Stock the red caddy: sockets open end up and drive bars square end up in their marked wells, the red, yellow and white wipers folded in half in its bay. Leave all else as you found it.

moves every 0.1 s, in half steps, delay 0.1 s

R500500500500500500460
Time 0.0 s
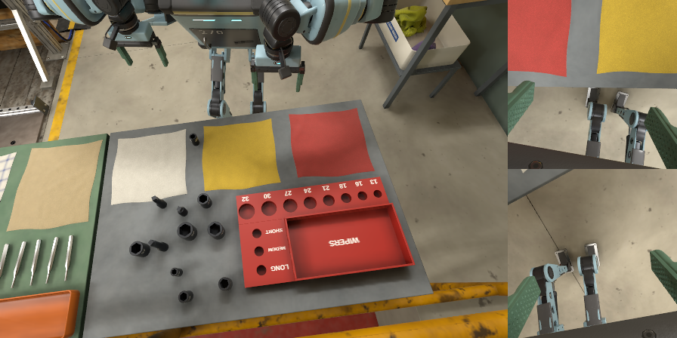C565 R404649409500600499400500509110e336613437 L507647376499600501400499509110e573610413

R505502493500502500460
R513506482500506500460
R522512467500512500460
R530516455500516500468
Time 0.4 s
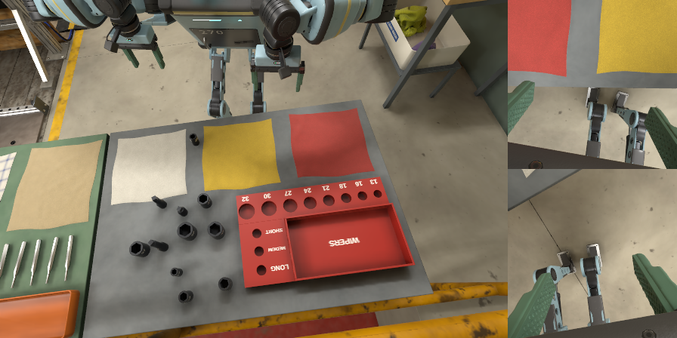C565 R406650406500600499401500512071e337613436 L507647376499600501400499509110e573610413

R538518444500518500500
R544522435500522500500
R548524427500524500500e553498453
R550524426500524500500e557496455
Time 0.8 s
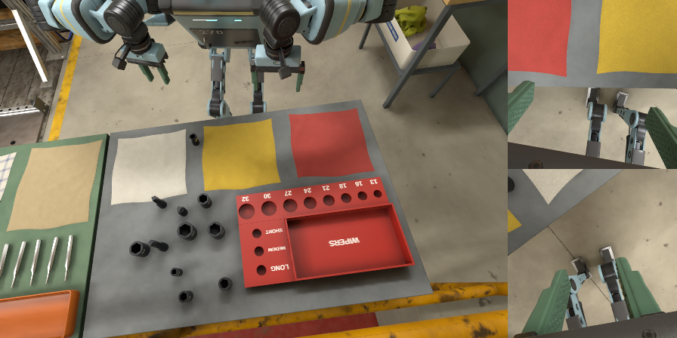C565 R415655393499600500404499528046e346613426 L507647376499600501400499509110e573610413

R552524426498524500500e561500456
R552524426498526500500e563508456
R550524426498526498500e564510459
R548524427498526500500e566510463
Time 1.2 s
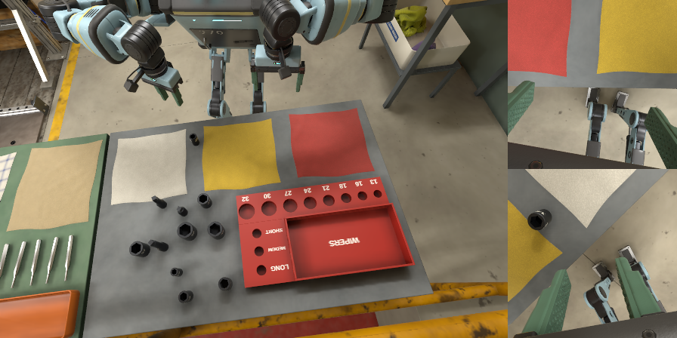C565 R426660376500600500411499546046e360613416 L508647376499600501400499509110e573610412

R544524437500524500500e560510470
R538526446500522500500
R528534458498516500500
R517546473
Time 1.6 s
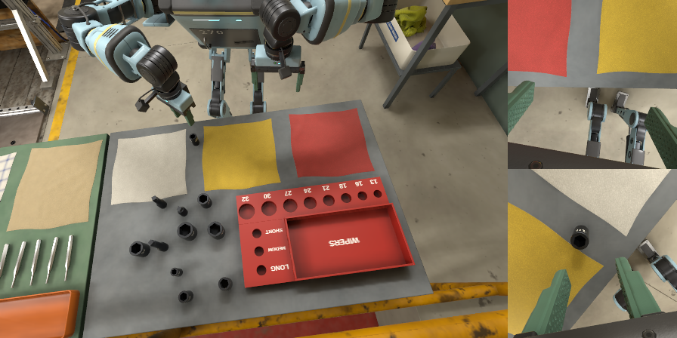C565 R435666363499600501420499560046e373616409 L508647376499600501400499509110e573610413

R509546485
R503538494
R500522500
hold
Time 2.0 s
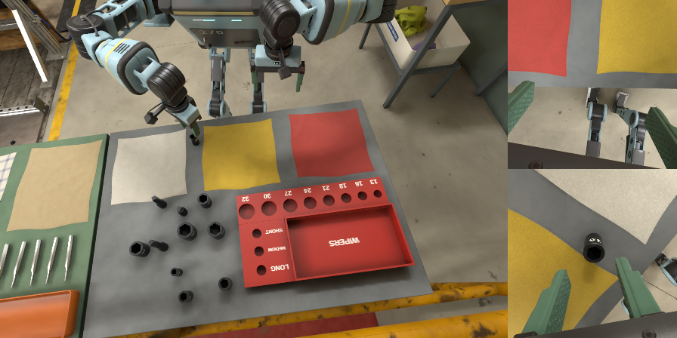C565 R437675360500600500421500561046e377621407 L507647376499600501400499509110e573610413

R500500500
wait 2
R498510500
R494526497500500498500
R492540497
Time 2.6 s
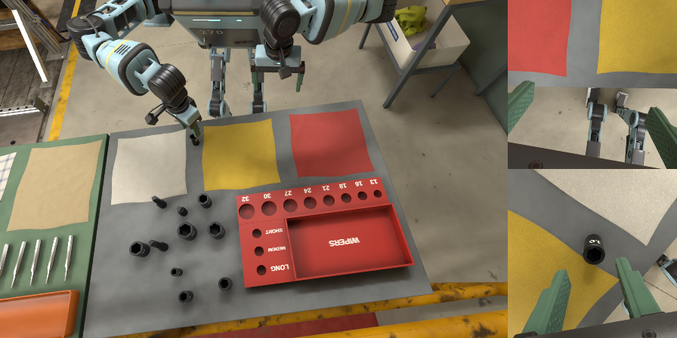C565 R437676360500600500421500561046e376622406 L508647376499600501400499509110e573610413

R494548497
R498544498
R500534500
R500520500
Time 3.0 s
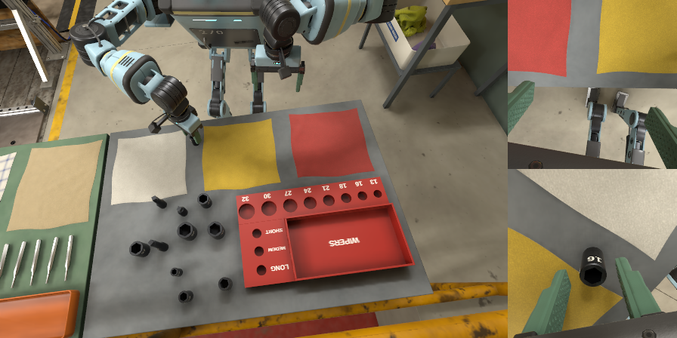C565 R436686359500600500421500561046e375627406 L507647376499600501400499509110e573610413

R500510500
hold
hold
R500498500500500500460
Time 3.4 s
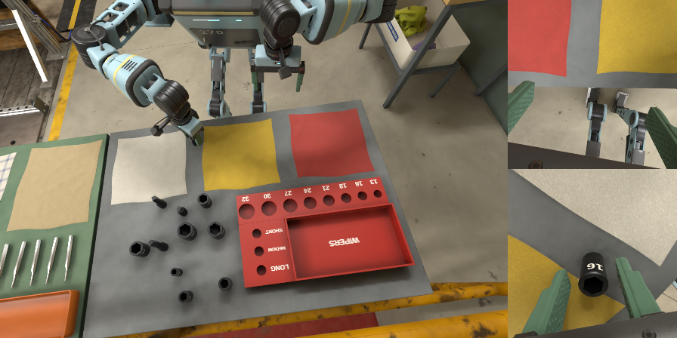C565 R436688359500600500421500561046e375628406 L507647376499600501400499509110e573610413

R500498500500500500460
R500500500500500500460
R500500500500500500469
hold
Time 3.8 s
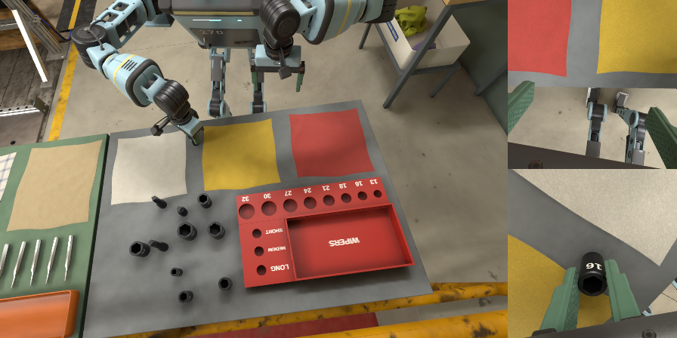C565 R436688359500600500421500561025e375628406 L507647376499600501400499509110e573610413

hold
R500484500e502484500
R500464500
R500446498
R503438496500502500500
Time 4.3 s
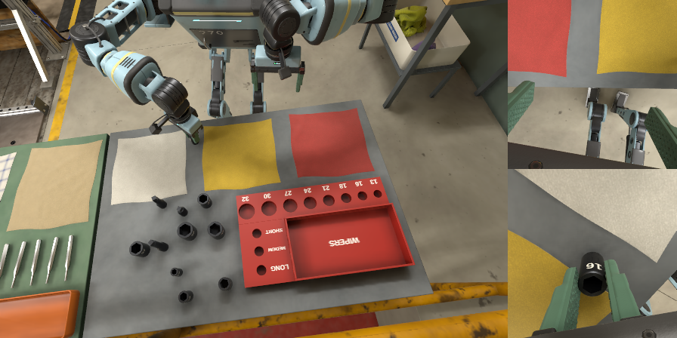C565 R436685359500600500421500561025e375625406 L508648376499600501400499509110e573610412

R503448492500510500500
R504466491500520500500
R502480488500528500500
R502486488500530500500
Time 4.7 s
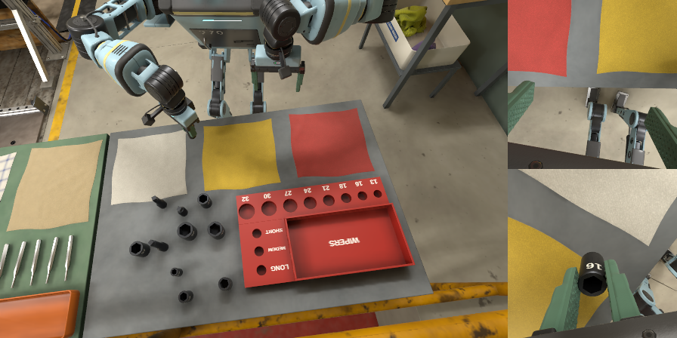C565 R436674358501600500426500568025e377621407 L508647376499600501400499509110e573610413

R504490489500530502500
R504490489500530502500
R504492487500532500500
R504492487500532500500
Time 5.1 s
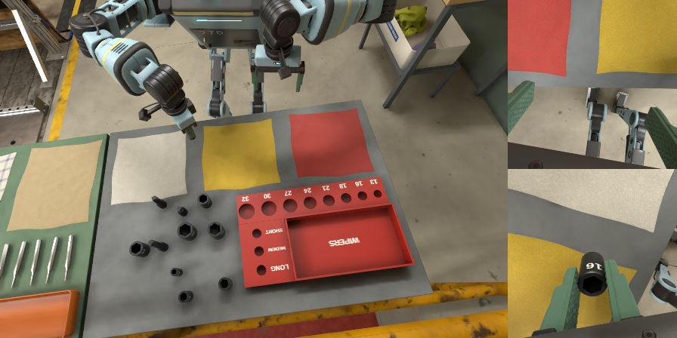C565 R437671355500600500444500583025e380619406 L508647376499600501400499509110e573610412

R504492487500530500500
R504492487500526500500
R502494490500522500500
R501496492500518500500
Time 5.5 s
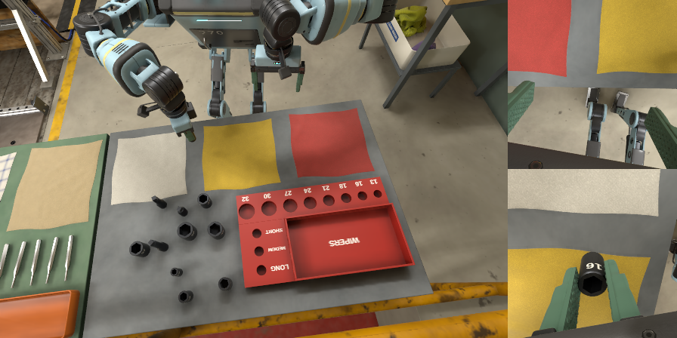C565 R438670352500600500465500594025e383619406 L507647376499600501400499509110e573610412

R501496494500514500500
R503498496500510500500
R502498498
hold
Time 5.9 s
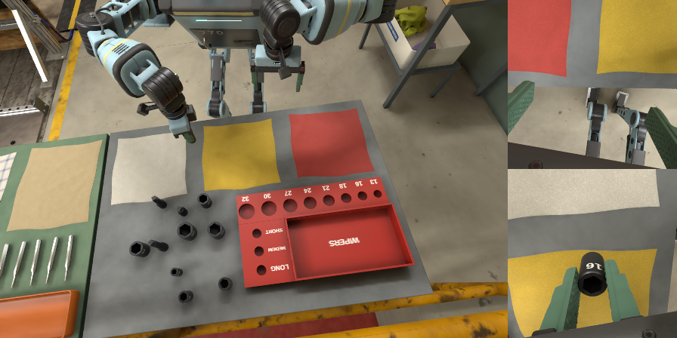C565 R438669351500600500476500597025e385618405 L507647376499600501400499509110e573610412

hold
B502501503
B508502511
R500500498 B517505524
B526508536
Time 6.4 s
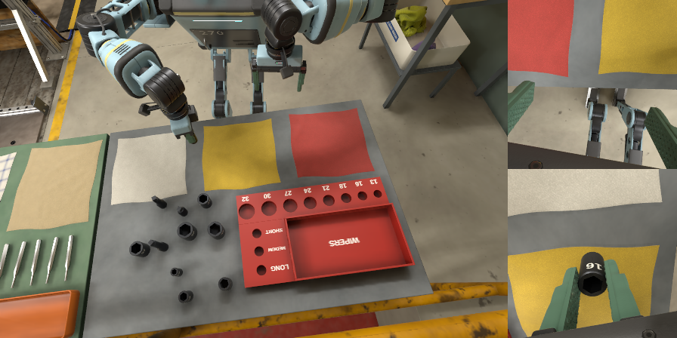C565 R441669350500600500474500597025e386618403 L509647376499600501400499508110e575610413

B533510547
B539512556
B545514564
B548516570
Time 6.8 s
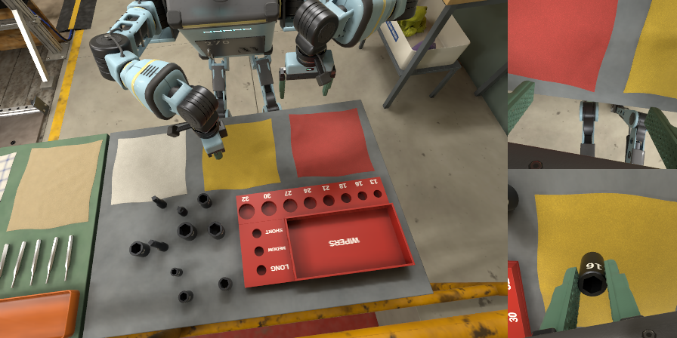C565 R465669333500600500461500592025e404618379 L529647369499600501400499494110e589610415

B550517573
B551518574
B551517574
B549516571
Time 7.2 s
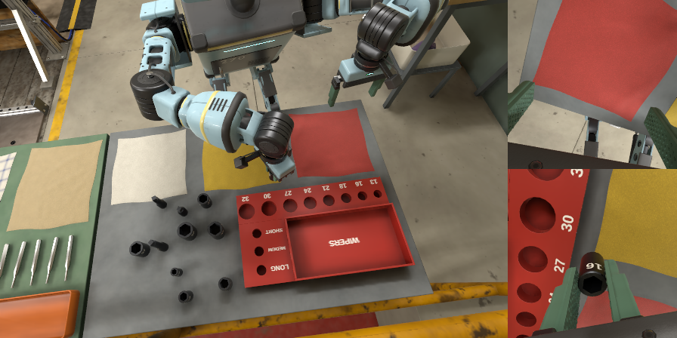C565 R508669315500600500442500581025e439618346 L563647364499600501404499472110e611610422

B545515565
B540513558
B534511549
B527508539
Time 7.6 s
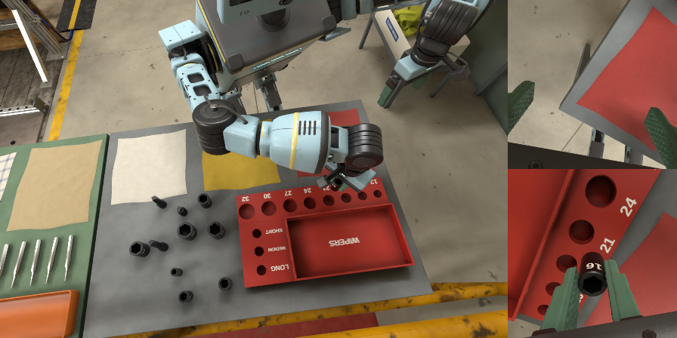C565 R551669307500600500426500568025e476618324 L595648366499600500412499453110e629610433

B519506527
B510503515
hold
hold
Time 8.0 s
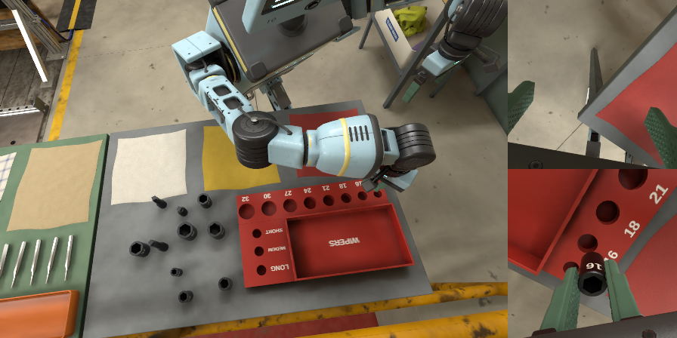C565 R570670307500600500421500561025e494618316 L609648369499600500416499445110e637610439

hold
hold
hold
R501514496
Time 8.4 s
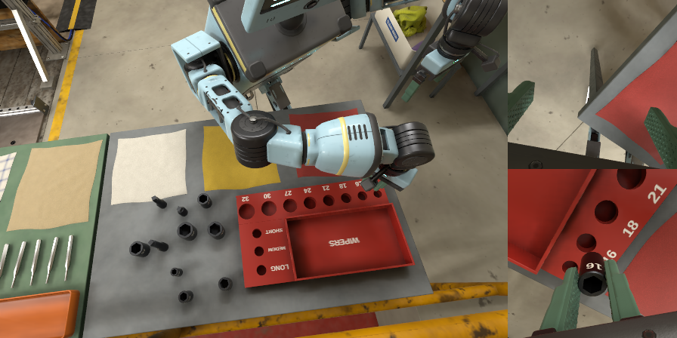C565 R569669307500600500421500561025e493618316 L608647370499600500416499445110e636610439

R502530490
R502538486
R502538488500502500500
R501534494
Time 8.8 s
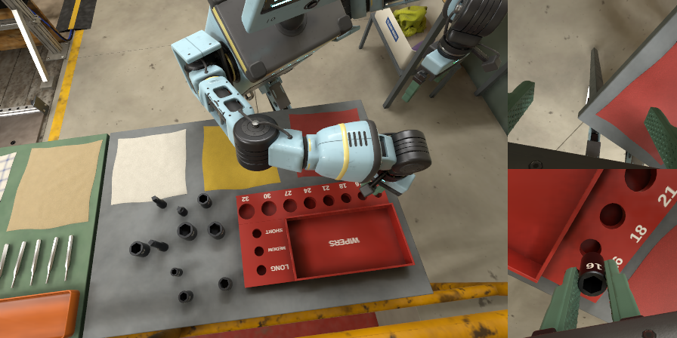C565 R570675305500600500421500561025e494622316 L608647370499600500416499445110e637610439

R500528498
R500516500
hold
hold
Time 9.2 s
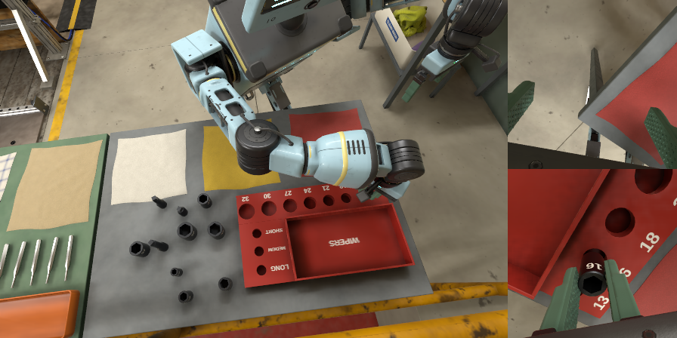C565 R570681304500600500421500561025e494625315 L608647370499600500416499445110e637610439

hold
hold
hold
R498498500
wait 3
R500502502
R499502504
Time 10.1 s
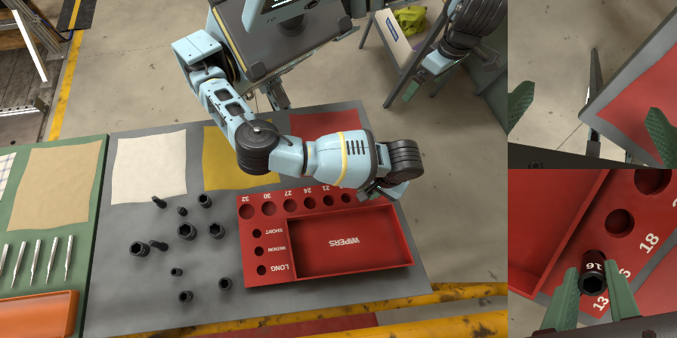C565 R570681304500600500421500561025e494625315 L608647370499600500416499445110e637610439

R500504502
R500506502
R500508500
R500510500
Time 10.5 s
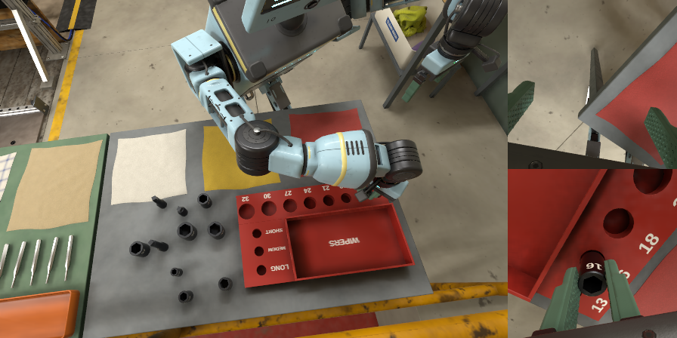C565 R570682305500600500421500561025e494625315 L608647370499600500416499445110e637610439

R500510500
R500512500
R500512500
R500510500
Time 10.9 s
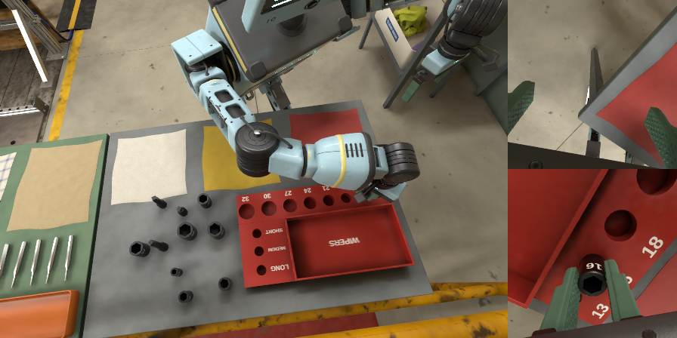C565 R570685305500600500421500561025e494626314 L608647370499600500416499445110e637610439

R500504500
hold
hold
R500500500500500500512
hold
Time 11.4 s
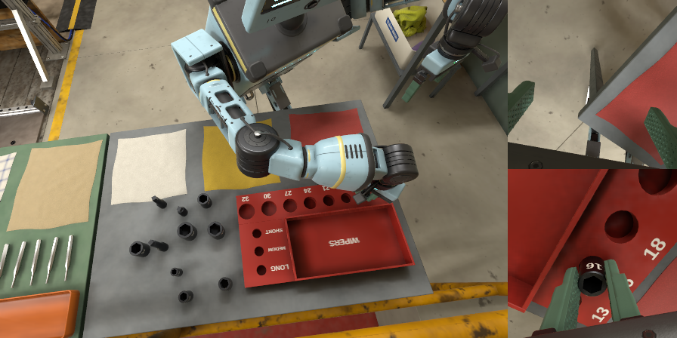C565 R570686305500600500421500561025e494627314 L608647370499600500416499445110e637610439

hold
hold
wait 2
R500482500
R500462500
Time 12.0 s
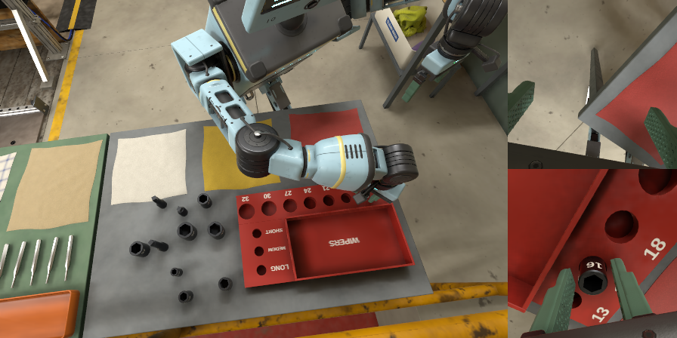C565 R570686305500600500421500561037e494627314 L608647370499600500416499445110e637610439

R498446500
R494440499
R479442492
R462454485
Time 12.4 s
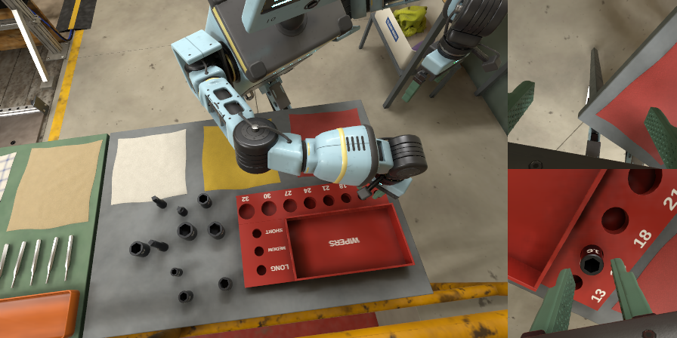C565 R569675305500600500421500561037e493622315 L608647370499600500416499445110e637610439

R445474478
R430490471e431486477
R417498465
R409500461
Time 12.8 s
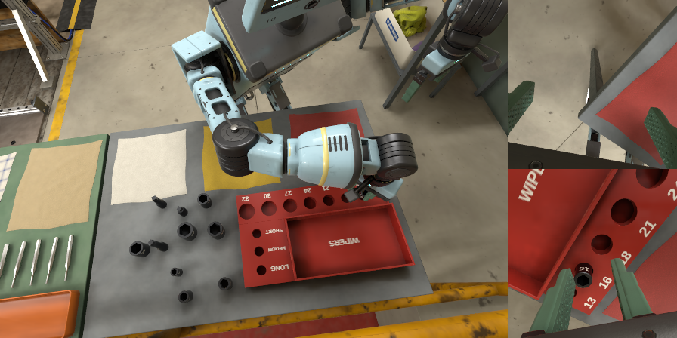C565 R558668300500600500421500561037e482618311 L608647370499600500416499445110e637610439

R405500461
R405500463
R405500463
R405500461e415502499
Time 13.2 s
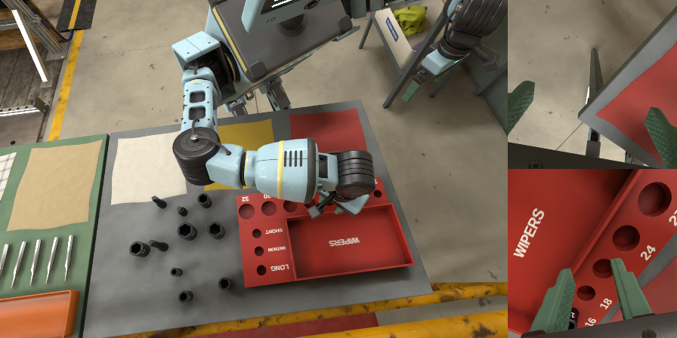C565 R537668292500600500421500561037e462619307 L608647370499600500416499445110e637610439

R405500461
R405500461
R405500461
R405500463
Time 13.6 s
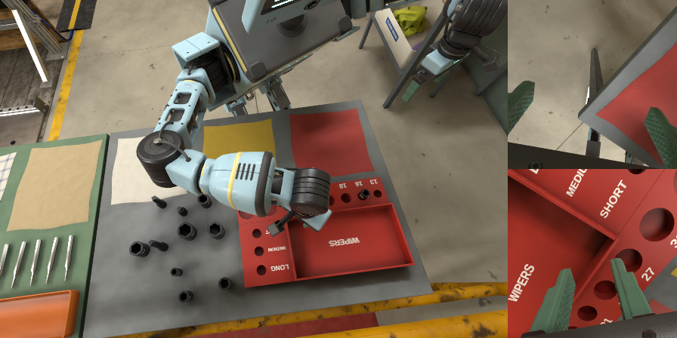C565 R516669283500600500421500561037e443621307 L608647370499600500416499445110e637610439

R407500463
R407500461498500500500e436506519
R405500461
R405500461
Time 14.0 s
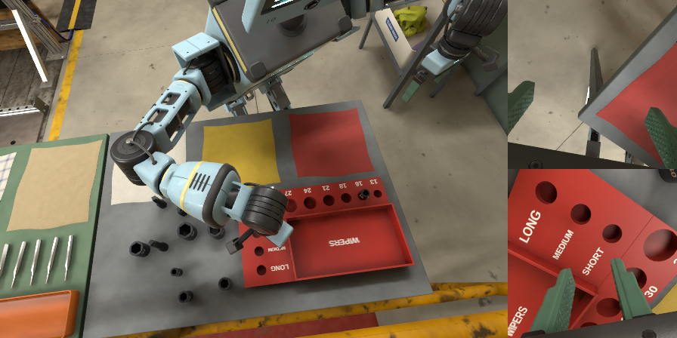C565 R494669275500600500421500561037e427623310 L608647370499600500416499445110e637610439

R405500461
R405500461
R407500461
R407502461
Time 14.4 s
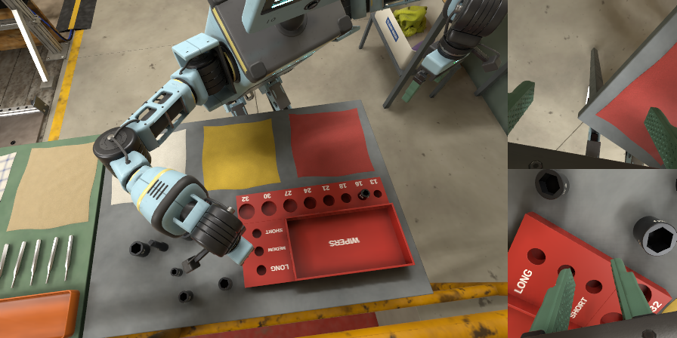C565 R473669266501600500421501561037e416627315 L608647370499600500416499445110e637610439

R405502461e468502521
R405500463e472504517
R409500463e479506515
R413506464
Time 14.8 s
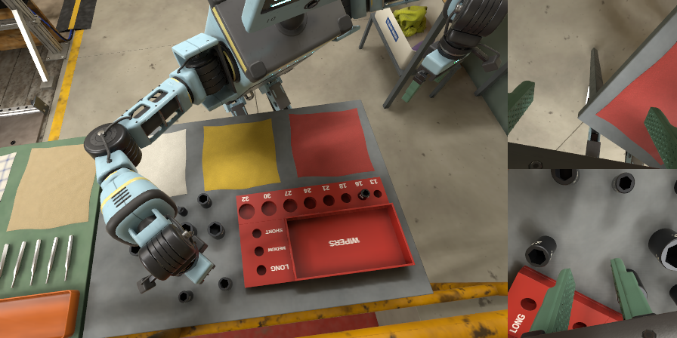C565 R452669258500600500421500561037e409629319 L608647370499600500416499445110e637610439

R428512469
R445524476
R468530486
R491528496
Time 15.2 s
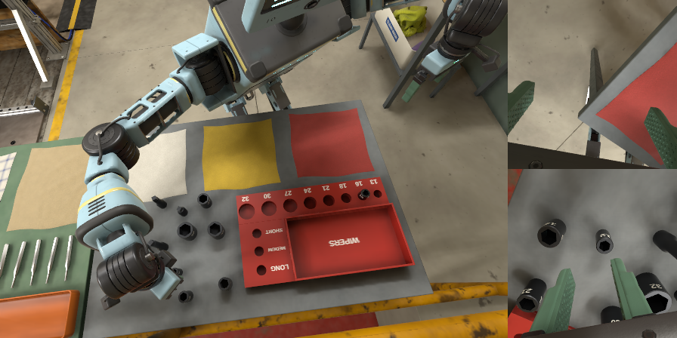C565 R436672251500600500421500561037e406631320 L608647370499600500416499445110e637610439

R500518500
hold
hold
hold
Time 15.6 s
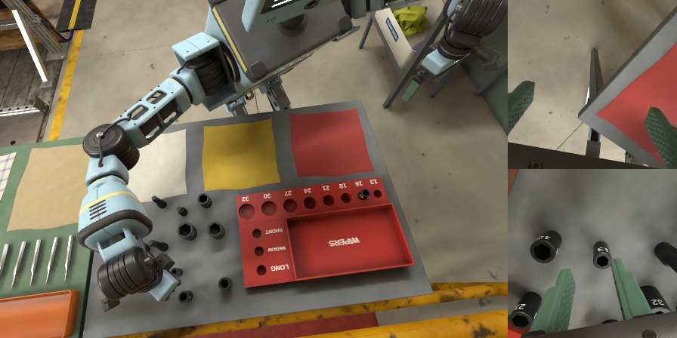C565 R434676251500600500421500561037e406632321 L608647370499600500416499445110e637610439

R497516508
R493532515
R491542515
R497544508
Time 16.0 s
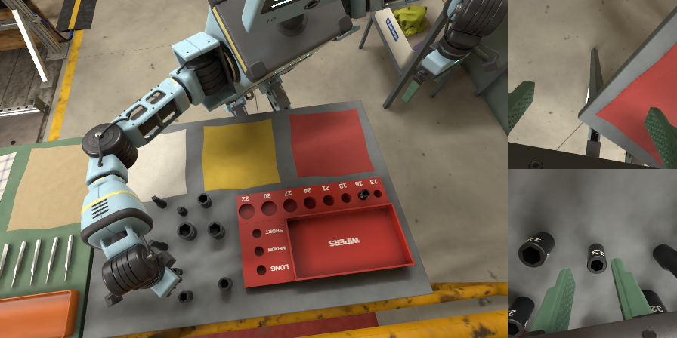C565 R434680253500600500421500561037e404633322 L608647370499600500416499445110e637610439

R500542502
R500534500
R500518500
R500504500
